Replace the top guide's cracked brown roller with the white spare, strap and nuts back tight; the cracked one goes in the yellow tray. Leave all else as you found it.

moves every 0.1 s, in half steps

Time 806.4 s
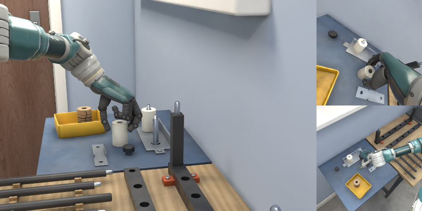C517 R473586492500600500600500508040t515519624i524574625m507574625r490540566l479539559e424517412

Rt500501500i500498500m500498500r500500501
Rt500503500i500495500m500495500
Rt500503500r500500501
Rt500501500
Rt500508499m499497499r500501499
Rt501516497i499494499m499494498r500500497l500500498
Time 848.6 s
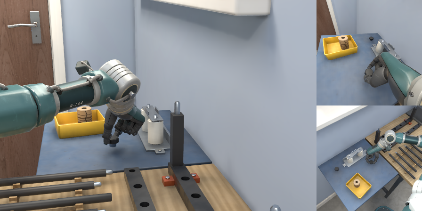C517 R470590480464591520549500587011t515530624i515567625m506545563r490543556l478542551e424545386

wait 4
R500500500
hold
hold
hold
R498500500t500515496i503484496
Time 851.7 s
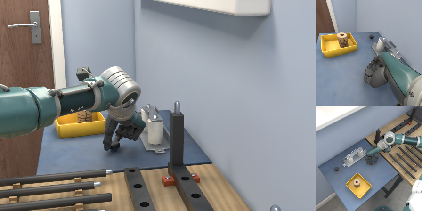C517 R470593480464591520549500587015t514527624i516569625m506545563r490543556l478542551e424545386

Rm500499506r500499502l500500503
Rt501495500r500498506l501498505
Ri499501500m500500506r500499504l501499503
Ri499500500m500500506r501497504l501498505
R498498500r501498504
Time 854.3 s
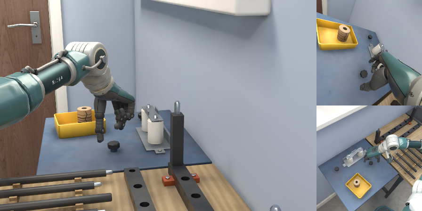C517 R470585480500600500548500588070t515497625i520598626m504566617r490541566l478539560e423546386

Rm502536508
Ri502504499m501518500
hold
Rm500504500
hold
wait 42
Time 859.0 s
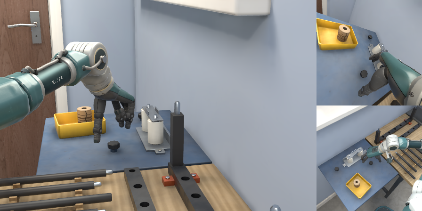C517 R470585480500600500548500588096t515488623i524606624m506606625r490541566l478539560e423546386

R496504502t500509501i500492501m500496500
R498510502t500515501i500486501m500490500
R498514500t500516501i500485501m500488500
R498516500t500514500i500487500m500488500
R498514500t500514500i500488500m500488500
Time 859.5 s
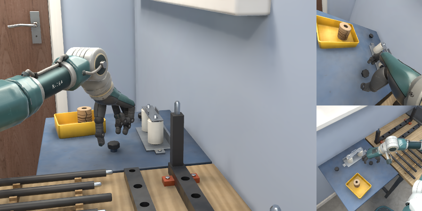C517 R470588480500600500548500588068t515507624i524587625m506592625r490541566l478539560e422546386

R498514502t500513500i500488500m500488500
R498514502t500513500i500488500m500488500
R498514502t500510500i500488500m500488500
R498514500t500507500i500495500m500488500
R498512500t500501500i500496500m500495500
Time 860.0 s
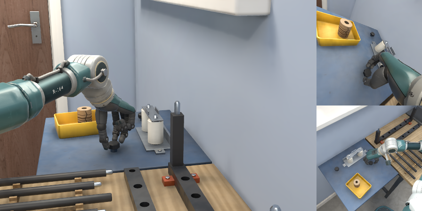C517 R470592480500600500548500588034t515523624i524571625m506573625r490541566l478539560e422547386

R498508500t500502500m500495500
Ri500497500m500499500r500500499
Rt501509499i499494499m500495499r500500498l500500498
R498498502t500503500i500497500m500496500r500499500l501500500
Rt500503500i500496500m500496500r500500501
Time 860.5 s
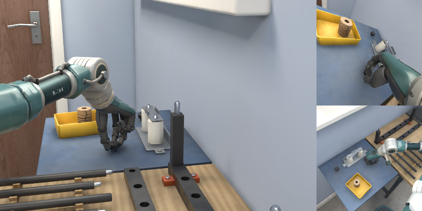C517 R470593480500600500548500588025t515527624i523566625m506568625r490540565l479539559e422547386

Rt500499500i500501500m500501500l500500501
Rt501508498i500497499m500498499r500500499l500500499
Rt502516496i499494498m500494498r500500497l500500497
Rt501516495i499492498m500492497
R498496500t501514496m500492497r500500497l501501497
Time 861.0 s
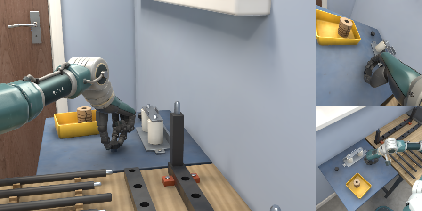C517 R470593480500600500548500588021t516530623i523565625m506568625r490540563l479539557e422547386

R500478502t501515496i499491498m500490497r500500497e500494498
R502456504r500500497l501501498
R513436507t501516495i499491497r500500497l500500498
R527424510t501517495r500500497l500500498
R544422516t501518494l500500498
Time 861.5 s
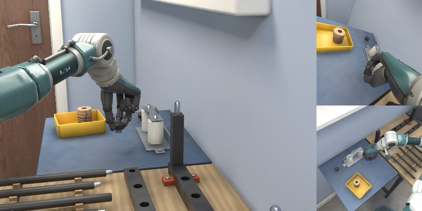C517 R475578481500600500548500588021t516530624i524564625m506567625r491540559l479540553e426543387

R556426523r500501498l500501498
R569436526t501519494
R575450527
R569476526m500490496r499501499l500501499
R554500521
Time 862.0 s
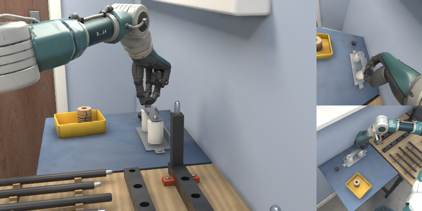C517 R493566488500600500548500588021t515530624i524564625m506567625r490541557l478541551e439524396

R533520511e515490515
R512528505r500501499
R502520500
hold
hold
hold
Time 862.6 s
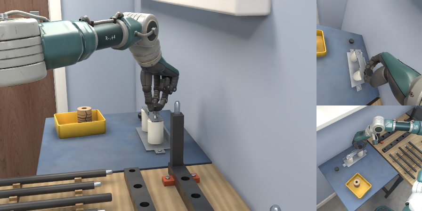C517 R496571489500600500548500588021t515530624i524564625m506567625r490542556l478542551e441523398

R496498502
R494500503
R494502503
R496506500
R498508500
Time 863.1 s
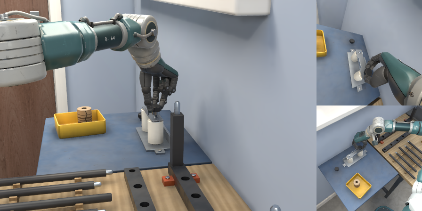C517 R496572489500600500548500588021t515530624i524564625m506567625r490542556l478542551e441523398

R498510500
R498510502
R498510500
R498498500
hold
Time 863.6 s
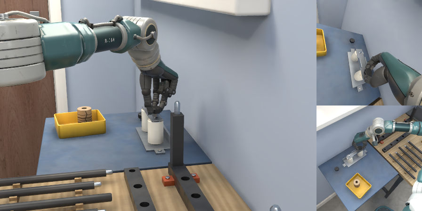C517 R496573489500600500548500588021t516530624i524564624m506567625r490542556l478542551e442523399

hold
hold
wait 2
R498500500500512500500
R498500502500528500500t501520494r500501499
R498500502500550500500t501520493i498491498
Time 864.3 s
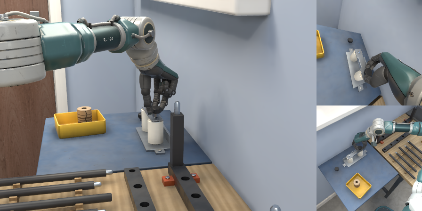C517 R496573489500600500556500583021t516530624i524564624m507567625r490542556l478542551e441523398

R498500502498566500500
R498500502498576500500m499490496
R500502502500578500500
R500502502500578498500e525468534
R500502500498578500500
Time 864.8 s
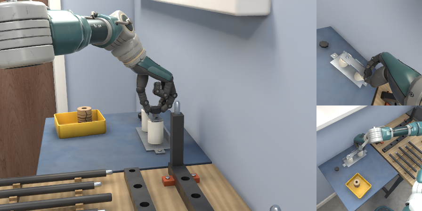C517 R496573490500600500595500531021t515530624i523564625m506567624r490543556l478542551e445516404

R502502500498578500500
R502500500498578500500
R502500498498578500500e534462569
R500502498498580500500
R500502498500580500500e525458578
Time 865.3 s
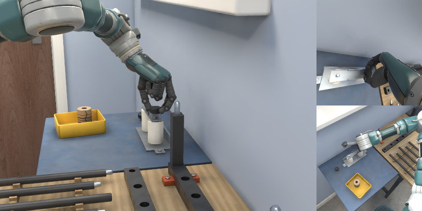C517 R497573490500600500592500462021t515529624i523563625m506566624r490543556l478542551e454505421

R500500498498574500500
R500496496498546502500
R498492498
R498492496500504500500
hold
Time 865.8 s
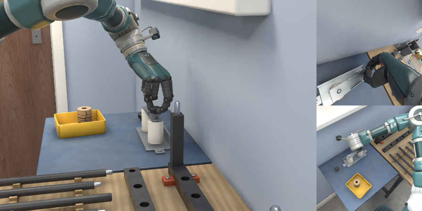C517 R497572490500600500573500432021t515528624i523563625m506566624r490543556l478542551e456500431

R498492498500500500500t501522493i499493498m500492498
hold
R496498500500500500500
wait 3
R498498500500500500500
hold
hold
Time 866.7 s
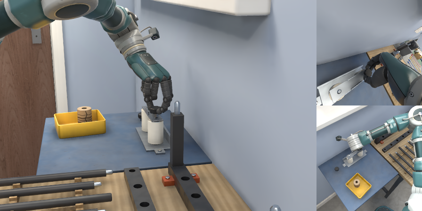C517 R497572490501600500573499432021t515528624i523563625m506566625r490543556l478542551e457500431

hold
Rt500521493
Rt500510498i500496499m500496499
Rt500499500i500501500m500500501
Rm500501500
Rt500499500i500502500m500502500
Rt500499499i500503500m500503499
Rt500498500i500504500m500504500
Rt500494500i500508500m500506500r500499502l500499501
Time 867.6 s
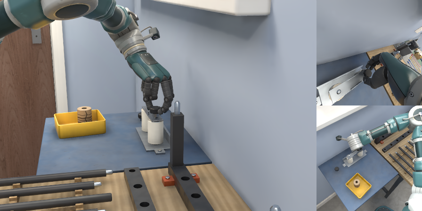C517 R497572490501600500573499432029t515524624i523567625m506570625r490543556l478542551e457500431

Rm500504500r500498506l500498505
Rt500497500r500499505l500499504
Rr500499503l500499503
R505500512500496500500r500498504l501498503
R518498526500492502500
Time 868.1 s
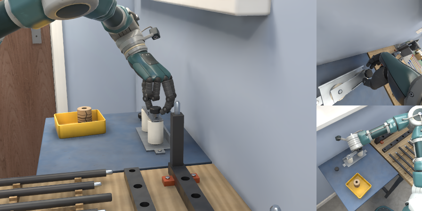C517 R499572491501600500575500433038t515520624i524573625m506573625r490540563l479539557e457499432

R509498535500490502500l501499502
R479498538500490500500r500500502l500500501
R450498504500488500500l500501501
R435498452500488500500r500501501
R453500426500490500500r500501501l500501501
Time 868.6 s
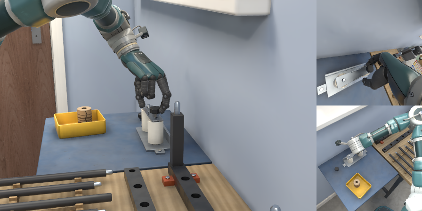C517 R493572492501600500581499442047t515520624i527582626m507583627r490540565l479539559e456498430

R490502437500492502500m497485498e482532429
R529500491500492502500i497489499m500494499
R555502553500490502500i499497500m500499500
R531502576498490500500
R485500554498490498500i500501500m500501500
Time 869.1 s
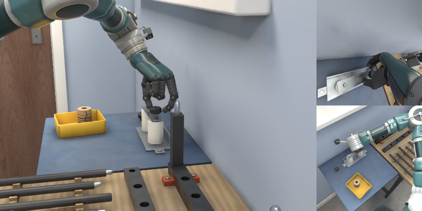C517 R498573496499600499586500449037t515520624i523573625m506572625r490540566l478539559e456499431

R451496496500490498500
R444496437502490500500
R466500417500490502500e467540403
R500502436500492502500m497485497
R530502497500492500500i497489499m499494499
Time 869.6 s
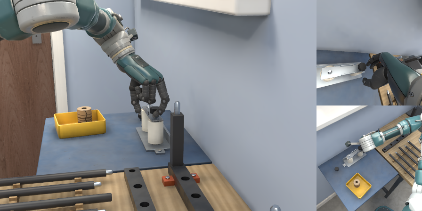C517 R493572484500600501591500458038t515521624i524574625m507572625r490540566l478539559e451504417

R546500564498490500500i500497500m500499500
R519502581498490500500m500501500
R476500550500490500500i501501500m500502500
R453496486502490500500i500501500
R453496428502490500500
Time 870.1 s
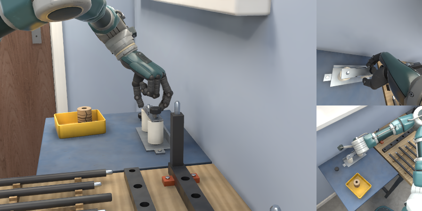C517 R493572495501600500595500468043t515521624i524573625m510583627r490540566l479539559e454500425

R478502416500490500500m498495499e465552403
R509502441498490502500m497485498e478544438
R530500503498490502500i497489499
R536500567498492500500i499496500m500499500
R509502581500490500500i500499500
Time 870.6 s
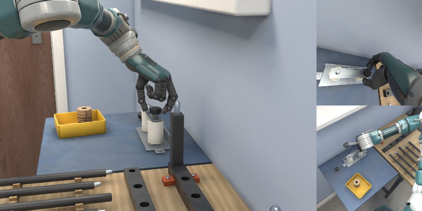C517 R497573493500600500597500477037t515520624i523572625m506572625r490540566l479539559e452504418

R470500547500490500500m500502500
R454498480502490498500i500501500
R463496423502490498500i500501500
R492502414500490502500m498495499
R519504444498492502500m497485498
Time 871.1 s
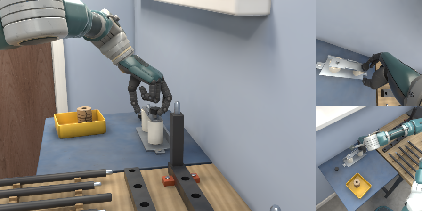C517 R493573485500600501599500487042t515521624i525579626m507575625r490540566l479539559e447509409

R531500509498492500500i497489499m499494499
R525500572498490500500m500499500e536464567
R495502581498490500500i500499500
R462500542500490500500
R458496476502490500500m500501500
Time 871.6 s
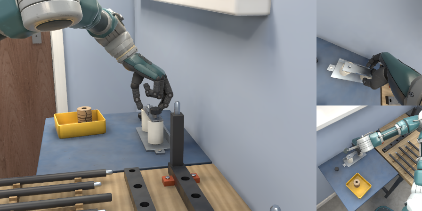C517 R492573496500600499600500497038t515521624i523573625m507574625r490540566l479539559e452504418

R477496420502490500500
R506502413500490500500m498495499
R527504447500492502500i499497500m497485498
R527502514498492500500i497489499m499494499
R515500577498490500500m499499500
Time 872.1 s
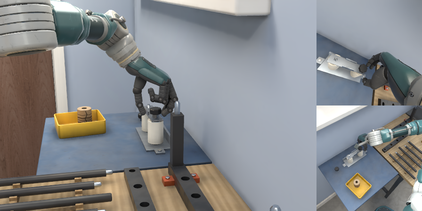C517 R496573487500600500600500506037t515520624i524573625m506572625r490540566l479539559e445512405

R485500580498490500500i500499500m500501500e533460559
R457500534500490500500i500501500
R461496467502490498500
R488496417502490498500
R519502418500490500500
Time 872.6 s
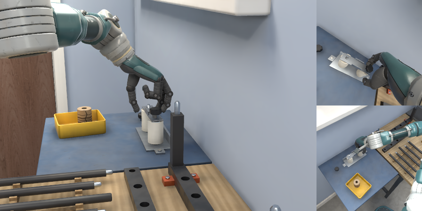C517 R492572487501600501599499517047t515521624i527583626m508582627r490540566l479539559e445514404

R536504455498492502500m496484497
R526502520498492502500i497488500m499494499
R503498578498490500500m500499500
R473500577498490500500i500499500m500502500
R452500528500490498500i500501500m500502500e500502498
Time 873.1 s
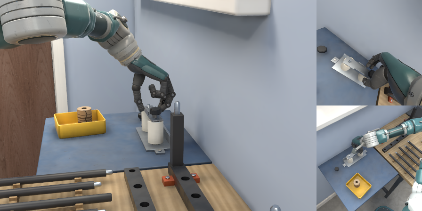C517 R493573495500600499597501526037t515521624i523572625m506573625r490540566l479539559e448509409

R465498463502490498500e469556445
R500496416502490500500
R533500423500490502500m498493499
R545504462498492502500m497483497
R524502522498492500500i497488499m499493499
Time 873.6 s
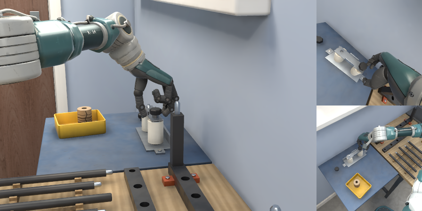C517 R497573483500600501594500535038t515520624i524575626m506572625r490540566l479539559e440522397

R489500577498490498500m500499500
R460500570498490500500i500499500m500502501
R448500521500490500500i500501500
R472496458502490500500
R513498421502490500500
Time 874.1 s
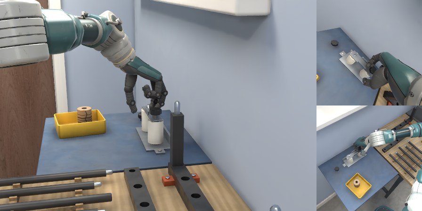C517 R490573490500600501589499545044t515521624i523573625m510585627r490540566l479539559e442517401

R546502430500490500500m498493498
R553504469498492500500m496483497
R522504524498492500500i497488499e525462528
R476498572498490500500m499499500e536442547
R449498563498490500500i500499500m500502500
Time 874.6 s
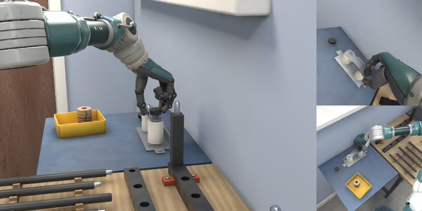C517 R494573492500600500585501553037t515520624i524572625m506572625r490540566l479539559e442517401

R445498513500490498500i500501500
R478498456502490500500
R525498423502490500500
R557502439498490500500m498493499
R558504479498492500500m496483498
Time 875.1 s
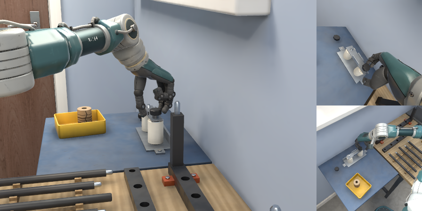C517 R497573484500600500578500562043t515521624i526581626m507576625r490540566l479539559e437526395

R539504505498496500500i496489499m498491498
R515498513i499495500m499499500
Ri500499500
R498498502500500500500
Ri500501500
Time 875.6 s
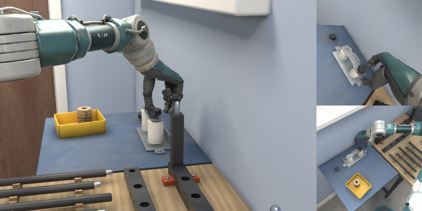C517 R500573484500600500578500563037t515521624i524572625m506572625r490540566l479539559e440521397

Rm500501500
hold
R478498522500498500500
R449498555500492500500
R436498546500490500500
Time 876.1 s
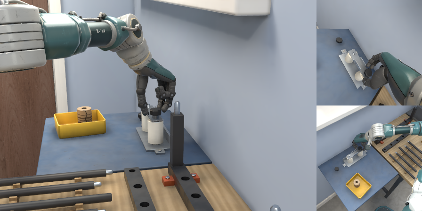C517 R494573492500600500575500566038t515521624i523573625m506573625r490540566l479539559e442518400

R444500503500490498500
R484498457502490500500
R536498430502488500500
R564502448498490500500m498493499
R559504489498492500500m497483497
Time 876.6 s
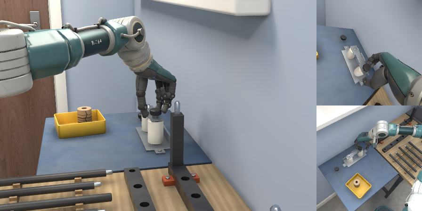C517 R497573484500600500568500574043t515521624i526581626m506576626r490540566l479539559e437527395

R519502528498492500500i496489499m499490498e527458528
R457498560498490500500i499494499m500499499e522468524
R432498544498490500500i500499500m500502501e502494502
R444496497500490498500
R492498455502490500500
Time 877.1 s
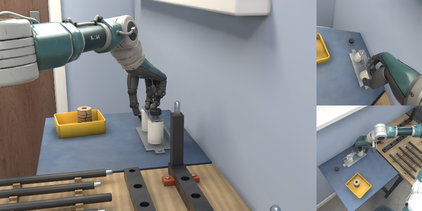C517 R489573489500600500561500579039t515521624i524573625m506576626r490540566l479539559e439523396

R547500438502490500500i500501500
R575502459498492500500
R574504493498494500500m494486497
R542506516498488498500i496497500m497484496
R485506531500474498500i497494500m499496499
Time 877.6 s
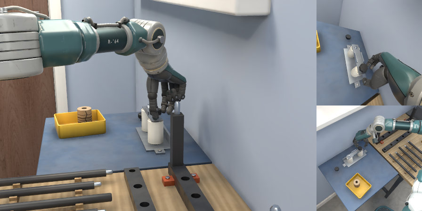C517 R500574486499600500549500587037t515520624i524574625m506571624r490540566l479539559e441521398

R466498527500476498500i499499500m500501501
R477498514
R494498505500498500500m500502501
R498500500m500499500
Rt500505500i500494500m500494500
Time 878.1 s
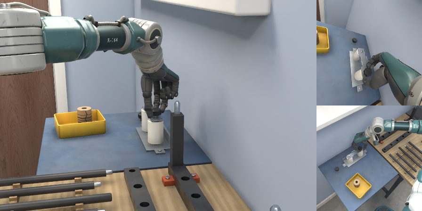C517 R496574489500600500542500591037t515521624i523573625m506572625r490540566l479539559e442519399

Rt500511500i500488500m500489500
Rt500503500i500497500m500499500
Rt500508498i500498499m500497498r500500499l500500499
Rt501518494i499494497m500491495r500500497l500500497
Rt503530488i498487495m499485493l501500497
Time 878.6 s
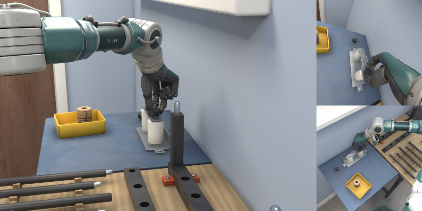C517 R496574489500600500542500591022t515530623i523566625m506567625r490540564l478539557e442519399

Ri498487496m499485494r500500497
Rt503529488i498485495m499483493r500500497l501501498
Rl501501498
Rr500500497l500500498
Ri498486496r500500497l500500498
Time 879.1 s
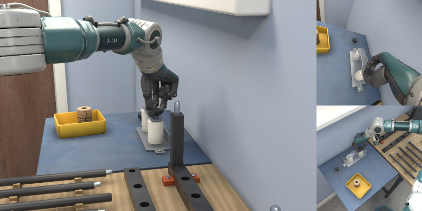C517 R496574489500600500542500591020t515530623i523565624m505566624r491540560l479540554e441519399

hold
Rr500501497l500501498
R500496500
hold
Rr499501499l500501499
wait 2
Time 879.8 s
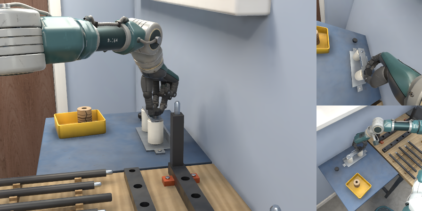C517 R496574489499600500542500591020t515530623i523565625m505566624r490542556l478542551e442519399

R500496500500518498500r500502499
R500496502500538498500
R500496502500546498500
R500498500500546500500
R502498500500548500500e502496504
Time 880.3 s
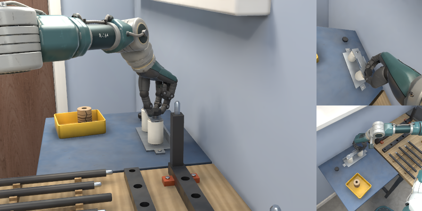C517 R496574489499600501568500573020t510530623i523563624m506567625r490543556l478542551e441519399

R502498500498546498500t509530488
R502498498498536498500
R502496498500524498500t512530488m500482493
R504498498500520498500
R504498498498518500500t513531487
